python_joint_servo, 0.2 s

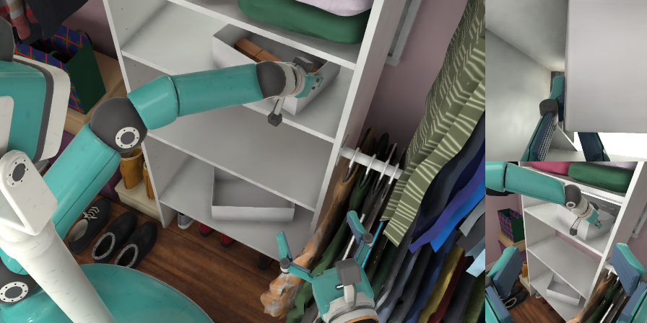R joints 61 -29 134 71 95 48, 308 -262 1272, 74 67 -7, 67 -73 15, 96. L joints -31 58 56 -53 33 46, 737 -99 1099, 77 -17 -62, 22 98 -1, 2. Torso joints 564. Camera -43 -317 1937, 50 25 -83, 47 -88 1
right.servo_j([1.069, -0.500, 2.339, 1.232, 1.660, 0.835])
right.gripper.move(0.096)
left.servo_j([-0.535, 1.014, 0.972, -0.918, 0.575, 0.799])
left.gripper.move(0.002)
torso.move(0.564)

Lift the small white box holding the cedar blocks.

right.servo_j([1.072, -0.501, 2.340, 1.232, 1.662, 0.834])
left.servo_j([-0.548, 0.979, 1.015, -0.937, 0.578, 0.823])
left.gripper.move(0.000)
